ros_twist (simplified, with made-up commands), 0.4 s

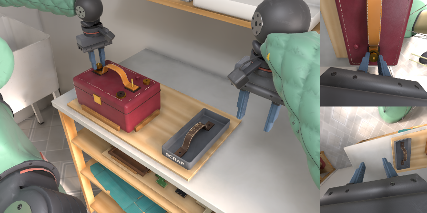R 503 -381 312, 0 0 -100, -16 99 0, 50. L 494 253 170, 0 0 -100, -100 6 0, 24. Camera 61 -595 708, 51 59 -63, 75 -66 -1

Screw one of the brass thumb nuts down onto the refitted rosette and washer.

right_twist: {linear: {x: 0.000, y: 0.000, z: 0.000}, angular: {x: 0.00, y: 0.00, z: 0.00}}
right_gripper: {position: 0.050}
left_twist: {linear: {x: 0.000, y: 0.000, z: 0.000}, angular: {x: 0.00, y: 0.00, z: -1.00}}
left_gripper: {position: 0.000}
